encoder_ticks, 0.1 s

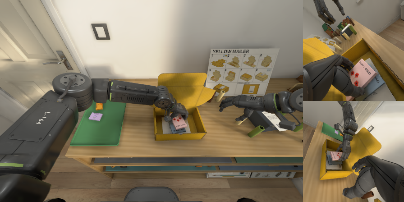R joints 89 98 -92 123 112 -47 -35, 400 -324 193, 9 11 -99, 64 76 14, 55, tips 12 6 104, 17 73 105, 4 73 105, -10 74 102, -23 75 91. L joints 85 9 -107 90 82 -36 6, 451 -140 73, 0 1 -100, -20 98 1, 56, tips 12 -5 104, 17 -74 105, 3 -72 105, -11 -71 102, -23 -69 92. Torso joints 765. Base. Head 0 49. Camera 132 -4 583, 66 0 -75, 0 -100 0
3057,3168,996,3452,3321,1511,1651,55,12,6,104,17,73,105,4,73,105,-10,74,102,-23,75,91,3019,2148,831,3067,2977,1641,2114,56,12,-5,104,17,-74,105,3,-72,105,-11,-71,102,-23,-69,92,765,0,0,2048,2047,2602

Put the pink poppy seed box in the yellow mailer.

3056,3169,996,3452,3322,1512,1649,55,12,5,104,17,73,105,4,73,105,-10,74,102,-23,76,91,2985,2135,803,3037,2941,1680,2123,41,11,-19,103,17,-69,106,4,-66,104,-10,-69,102,-23,-70,92,765,0,0,2048,2046,2600
